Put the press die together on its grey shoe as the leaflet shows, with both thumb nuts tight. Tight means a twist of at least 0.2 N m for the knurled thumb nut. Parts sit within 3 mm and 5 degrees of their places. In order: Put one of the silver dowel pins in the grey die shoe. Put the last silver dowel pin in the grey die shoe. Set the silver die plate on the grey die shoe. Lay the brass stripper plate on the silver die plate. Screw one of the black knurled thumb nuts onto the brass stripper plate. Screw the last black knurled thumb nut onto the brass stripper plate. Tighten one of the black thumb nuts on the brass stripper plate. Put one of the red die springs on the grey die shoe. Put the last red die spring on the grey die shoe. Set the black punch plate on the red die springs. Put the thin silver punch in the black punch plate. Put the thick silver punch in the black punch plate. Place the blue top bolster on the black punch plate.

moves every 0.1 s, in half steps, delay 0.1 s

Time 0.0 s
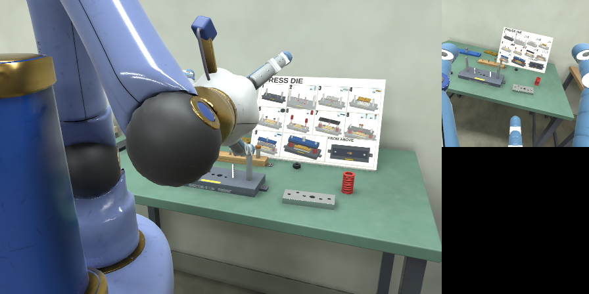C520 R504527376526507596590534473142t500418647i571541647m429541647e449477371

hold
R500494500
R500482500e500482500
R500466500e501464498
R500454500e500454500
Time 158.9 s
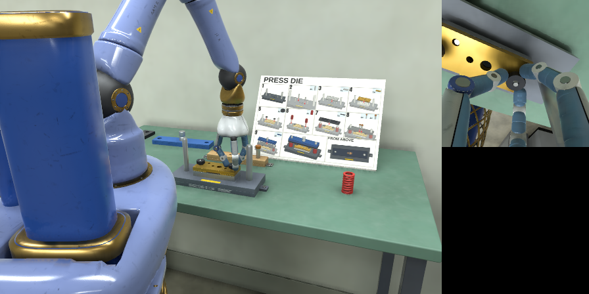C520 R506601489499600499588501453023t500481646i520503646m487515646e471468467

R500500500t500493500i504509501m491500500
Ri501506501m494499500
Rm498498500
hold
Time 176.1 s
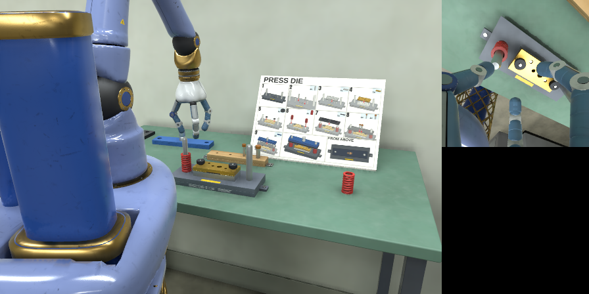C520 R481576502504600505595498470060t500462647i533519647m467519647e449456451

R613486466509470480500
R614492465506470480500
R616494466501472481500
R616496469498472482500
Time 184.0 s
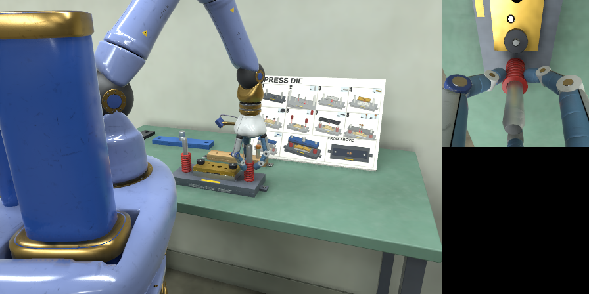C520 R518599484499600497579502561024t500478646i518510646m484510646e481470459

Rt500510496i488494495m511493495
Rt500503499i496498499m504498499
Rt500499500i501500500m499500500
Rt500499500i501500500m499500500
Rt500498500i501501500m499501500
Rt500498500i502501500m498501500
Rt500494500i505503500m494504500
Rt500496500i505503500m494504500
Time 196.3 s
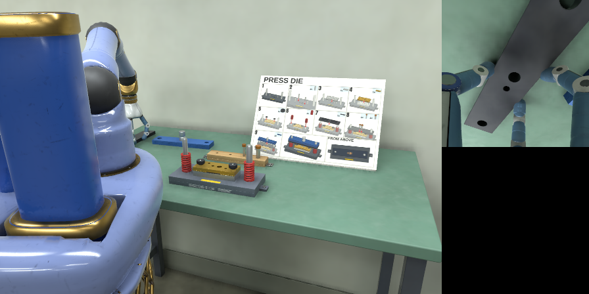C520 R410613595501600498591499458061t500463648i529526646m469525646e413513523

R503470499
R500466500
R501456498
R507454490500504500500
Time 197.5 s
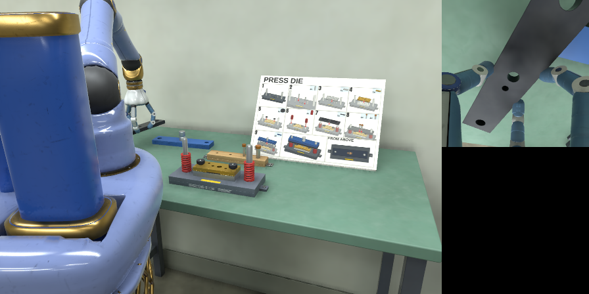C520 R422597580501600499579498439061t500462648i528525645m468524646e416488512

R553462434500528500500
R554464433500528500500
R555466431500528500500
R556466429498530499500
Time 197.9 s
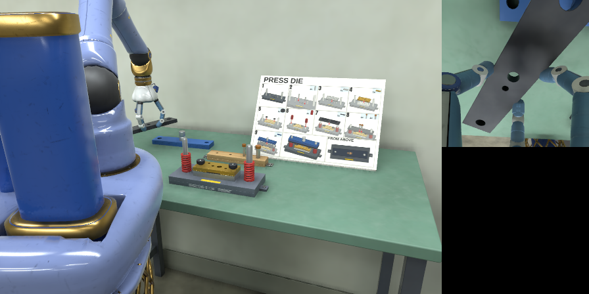C520 R432592568501600500567499426061t500462648i528525645m468524646e419479505

R556466429498530499500
R555468431500528500500
R555470431500528500500
R555470431500530500500
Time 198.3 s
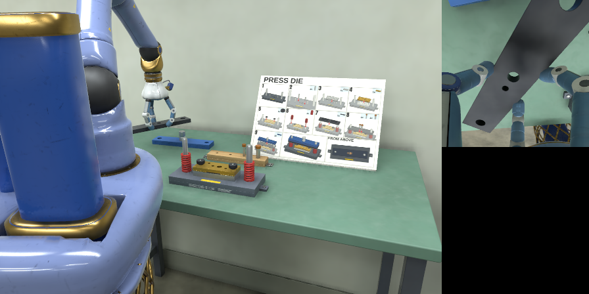C520 R444586554501600500550499413061t500462648i528525645m468524646e423470495

R555472431500530500500
R556472429500528500500
R555472431498528499500
R557474432500530500500
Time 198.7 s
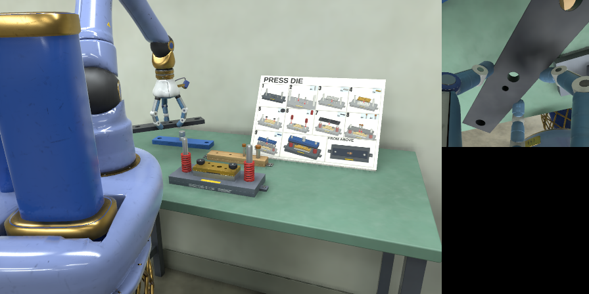C520 R458582537501600500527500404061t500462648i528525645m468524646e428463484

R557474432501530498500
R556474429501528498500
R556476429500528500500
R556478429500530500500
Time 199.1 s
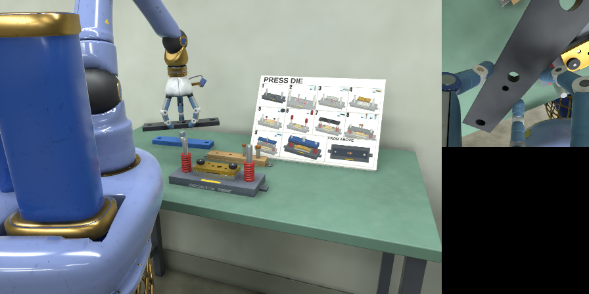C520 R468578525502600501508501400061t500462648i528525645m468524646e431459477

R558478431500530500500
R555480431500530500500
R555482431500530500500
R553486434501528498500
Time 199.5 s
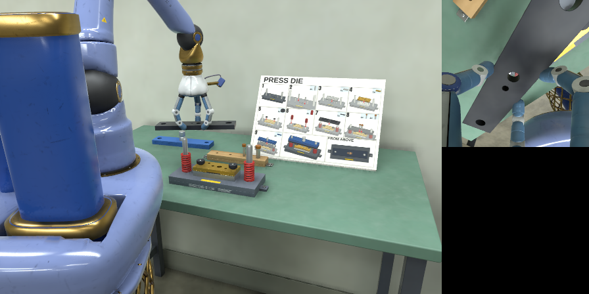C520 R481575510501600501486501401061t500462648i528525645m468524646e435457470

R552488439501526498500t500546476i498466493m505469493
R545494446500522500500
R535500456500518500500
R523508474
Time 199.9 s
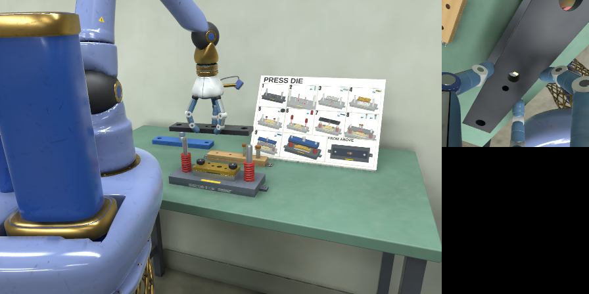C520 R493575496501600502465502406061t500462648i528526646m468524646e439456467

R512512486501506498500
R505508496
hold
hold
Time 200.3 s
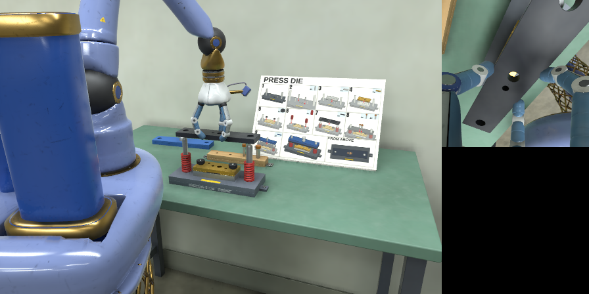C520 R495578493502600502461502408061t500462648i528526646m468524646e441457470

hold
hold
R497498498502496501500
R492506497505494503500
R495510497
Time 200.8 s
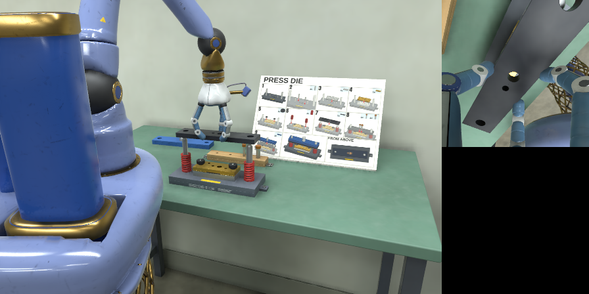C520 R495579493502600502463503407061t500462648i528526646m468524646e441457470

R497512498
R498514499e512508508
R500518500e516508511
R499524497e519512518
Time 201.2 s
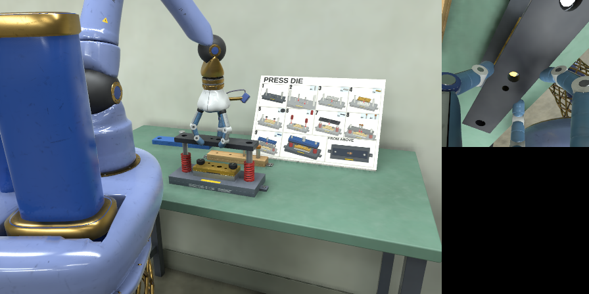C520 R494584493500600504464503407061t500462648i528526646m468524646e444459474

R498530499501500498500e521516519
R498530499e522518518
R498524499e520516514
R500514500e516510509
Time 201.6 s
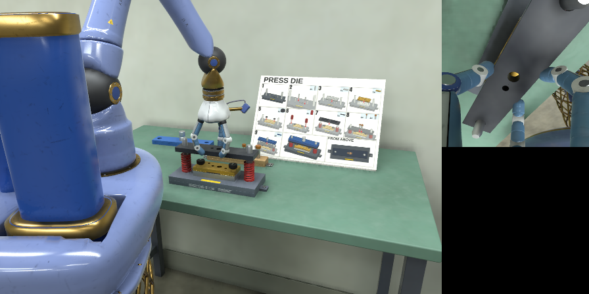C520 R494591493500600503464503407061t500462648i528526646m468524646e448462478

R499506497e511508502
R499498497e506502499
Re504502501
R500498500
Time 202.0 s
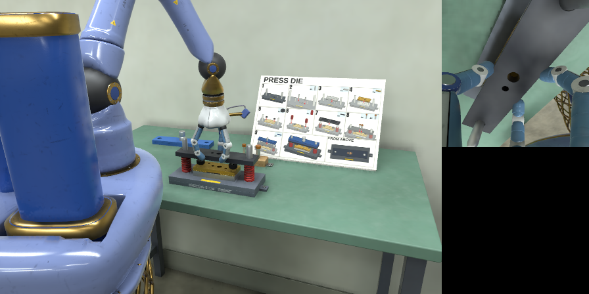C520 R494594493501600504464504407061t500462648i528526646m468524646e450463479

hold
Rt500528489i502482498m499486498
Rt500481500i520512501m480511500
Rt500470498
Rt500470498i520512500m480512499
R500506500t500472495i520509497m483509498
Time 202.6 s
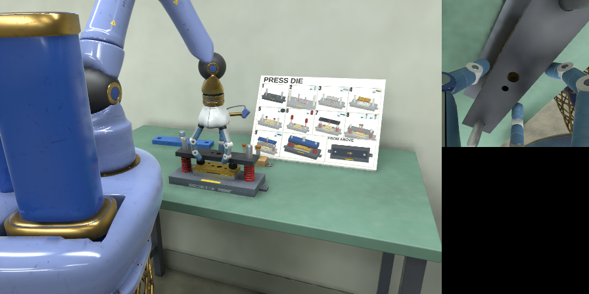C520 R494593493501600504464504407090t500447648i542532647m455530647e450463479

Rt500493499i511501499m492502500
Rt500503501i505496500m498497501
Rt500509502i499495501
Ri499496500m502497500
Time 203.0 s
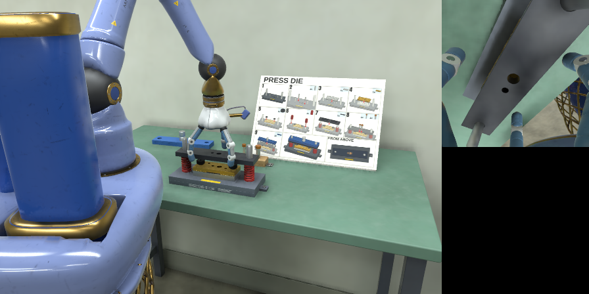C520 R494594493501600504464504407123t500428646i558537646m441536646e450463480

R500500500t500503500i499498500
Rm501499500
Ri500499500
hold
R500498500t500501500i497498500m502498500
R499488497t500507500i492495500m507496500
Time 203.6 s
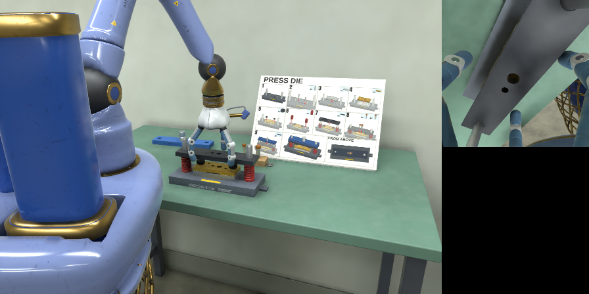C520 R494594493501600504464504407114t500434647i556533646m444533647e450463480

R499474497500496500500t500511500i489493500m510494500
R505462511503480492500t500510500i489493500m510494500
R515456527507458486500t500507500i489494500m510494500
R523462540508438481500t500504500i489494500m510494500
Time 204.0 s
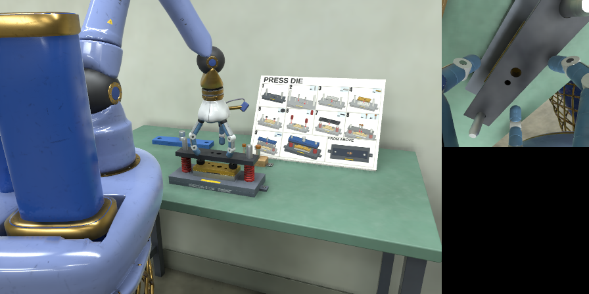C520 R495588494504600506474507404090t500445647i545526646m454527647e447461476

R529472549506426477500t500505500i489494500m510494500
R532482556503422475500t500507500i490494500m510494500
R532486559500418476500t500509500i490494500m510494500
R532490559495418479500t500512500i490494500m511494500
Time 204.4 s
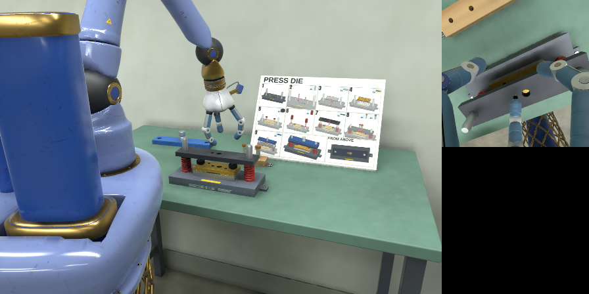C520 R502583507515598515537509407063t500454647i531518646m467519647e446459472

R535492558491418484500t500512500i495497500m510494500
R536496561488418489500t500512500i496498500m505497500
R535500558483418493500t500512500i497498500m504498500
R535502558480418501500t500508498i489493497m511494496
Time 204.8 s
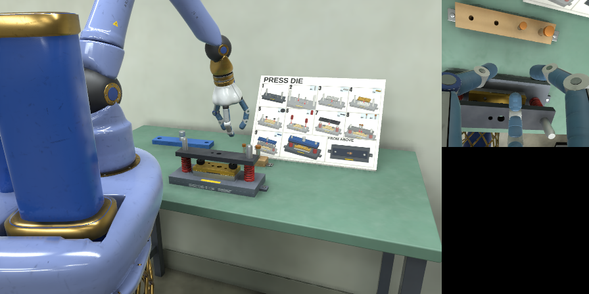C520 R509582519514598515584496445041t500470647i524514646m476514647e453463478

R535506558479418505500t500502500i499499500m501499500
R535514558479420510500t500505499i496498499m504497499
R530524555479426512500t500501501i503502502m496502502
R520542538486450510500m497502501
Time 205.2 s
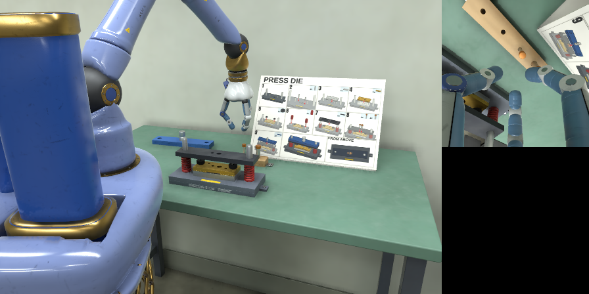C520 R516585531502600503600498501030t500475646i520511646m481511646e464474488

R512554518494474505500i503502501
R504546505499490502500
R500532500
R498516499
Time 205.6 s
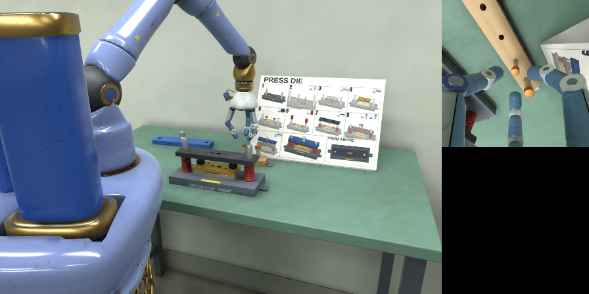C520 R517594534499600500599501514035t500474647i522513647m478513647e469480493

hold
hold
R500500500
R500502500t500503500i497498500m503498500
R500508500t500509500i492496500m508496500
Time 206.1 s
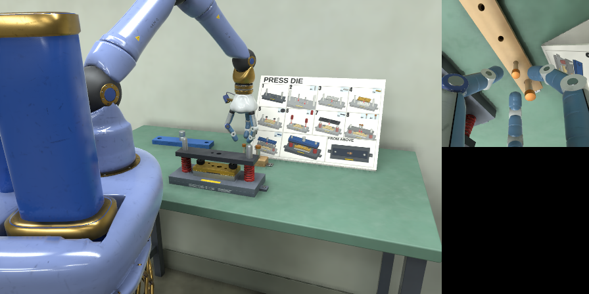C520 R517595534499600500599501513035t500475647i522513647m478513647e469481493

R499516502t500513500i489494500m511494500
R501518503t500509500
R501514503t500505498i494496497m506496497
R500508500t500502500i498498500m502498500
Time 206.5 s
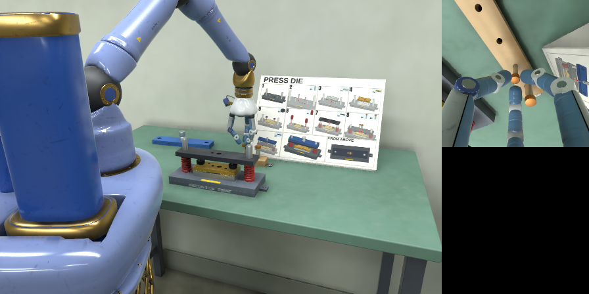C520 R517598534499600500599501513012t500486647i513508647m488507647e470482494

Rt500502499i497498499m503498499
Rt500507497i492495496m508495496
hold
Rt500503499i496498498m504498498
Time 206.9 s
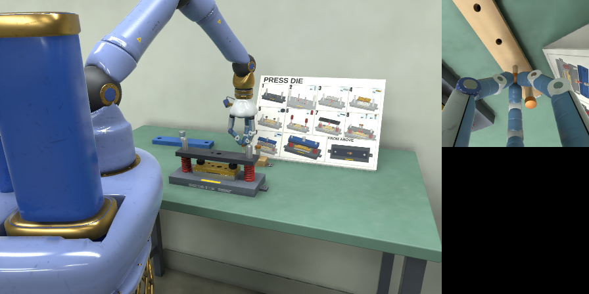C520 R517599534499600500599501513000t500492644i507504644m493504644e470483495

Rt500502500i497499499m503499499
Rt500502499i496498498m504498498
Rt500504498i494497497m506497497
Rt500505498i493496496m507496496
Rt500505498i492496496m508496496
Rt500506497i491495495m509495495
Rt500507496i490494494m510494494
hold
Ri491495494m509495494
Rt500506497i491495495m509495495
R500498500t500505497i492496495m508496495
R499476497
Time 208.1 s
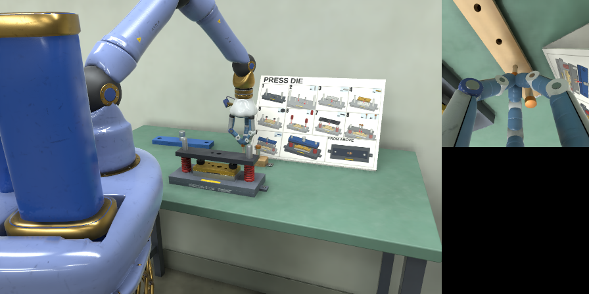C520 R517599534499600500599501513000t500492645i507504644m493504644e470483494

R494452491500496500500
R476432464500486500500e475446451
R459426440500476500500
R447430422500470500500
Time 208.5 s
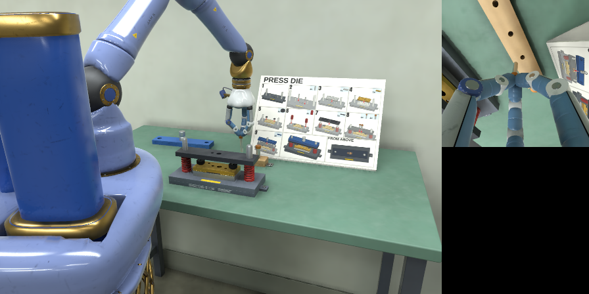C520 R514588529499600500598501520000t500492645i507504644m493504644e467476489

R441438413499466502500
R436446410499464502500
R437456408499464502500
R439468412499466502500t500506497i491495495m509495495
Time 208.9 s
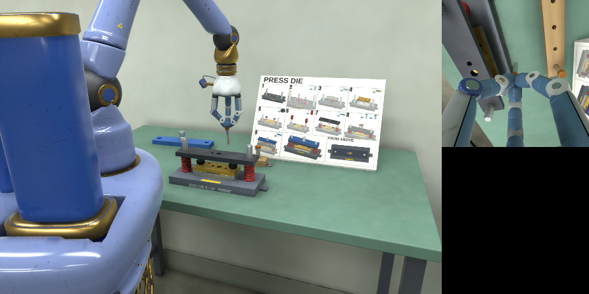C520 R502576511500600501590500543000t500492645i507504644m493504644e456462472

R448484420498470503500
R466506447498478503500
R481520472499488502500
R492518490t500505497i493496495m507496495
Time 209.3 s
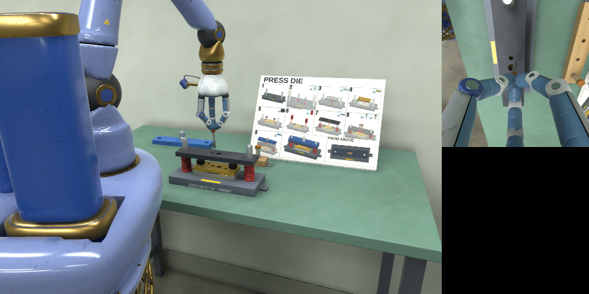C520 R493574496499600501580500560000t500492645i507503645m493503645e446456459

Rt500505498i494497496m507497496
R498500499499500502500t500504498m506497496
hold
hold
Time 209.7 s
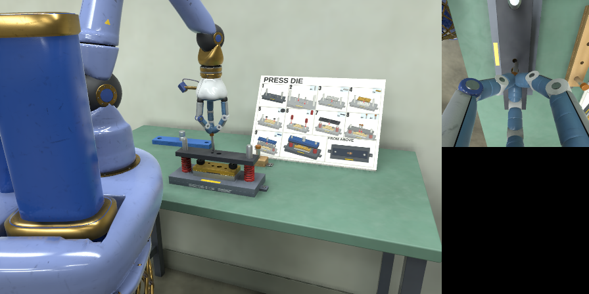C520 R492575496498600501580501561000t500492645i507503644m493503644e447456460

R502500501499500502500i495497497m505497497
R503502502494500508500
R507504505490500515500
R505506503492500512500
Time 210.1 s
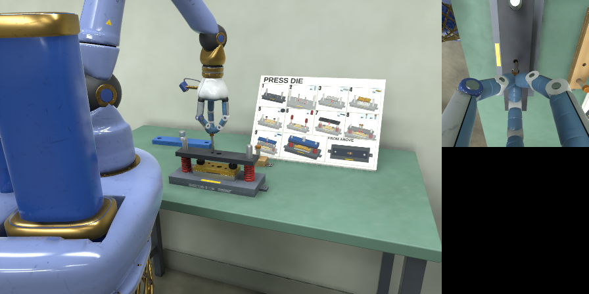C520 R492576496494600498579506560000t500492645i507503644m493503644e448456461

R502508501
R498508499
R500510500
R500510500
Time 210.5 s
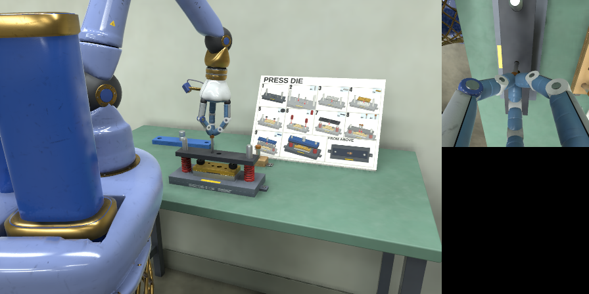C520 R492577496491599495579510560000t500492645i507503644m493503644e452458464

R500510500
R500510500
R500510500
R500510500
